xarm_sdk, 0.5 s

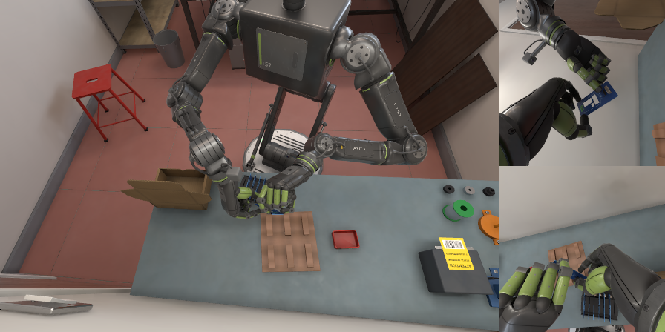R 528 146 190, -40 60 -69, 87 3 -48, 5, tips 15 32 124, 16 61 125, 6 43 74, -10 40 66, -21 39 60. L 538 199 216, 85 26 -47, -51 65 -57, 18, tips 17 -23 107, 17 -68 108, 6 -43 69, -9 -41 61, -21 -40 55. Base. Camera 691 263 813, -37 -28 -88, -48 87 -8
right.set_servo_cartesian([528.4, 145.5, 189.8, -144.8, -32.7, 71.0])
right.set_gripper_position(43)
right.move_thumb(15.1, 32.3, 124.5)
right.move_index(15.7, 61.0, 125.2)
right.move_middle(6.4, 43.4, 74.1)
right.move_ring(-10.1, 40.2, 65.9)
right.move_little(-21.1, 38.8, 59.8)
left.set_servo_cartesian([538.3, 199.2, 215.5, -129.4, 42.8, -102.1])
left.set_gripper_position(160)
left.move_thumb(16.8, -22.7, 106.5)
left.move_index(17.0, -68.2, 107.9)
left.move_middle(6.3, -43.4, 68.7)
left.move_ring(-9.5, -40.9, 61.1)
left.move_little(-21.1, -40.1, 55.2)
base.move(0.0, 0.0, 0.0)

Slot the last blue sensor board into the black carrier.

right.set_servo_cartesian([527.7, 145.8, 189.8, -144.8, -32.7, 71.1])
right.set_gripper_position(1)
right.move_thumb(15.1, 38.4, 124.5)
right.move_index(15.7, 57.1, 125.2)
right.move_middle(6.4, 43.3, 73.7)
right.move_ring(-10.2, 40.2, 65.6)
right.move_little(-20.7, 38.6, 59.9)
left.set_servo_cartesian([538.3, 199.0, 215.7, -129.4, 42.9, -102.1])
left.set_gripper_position(27)
left.move_thumb(16.5, -24.7, 105.3)
left.move_index(17.5, -63.0, 106.2)
left.move_middle(6.3, -43.4, 68.6)
left.move_ring(-9.6, -41.0, 61.0)
left.move_little(-20.8, -40.1, 55.1)
base.move(-0.1, 0.1, 0.0)
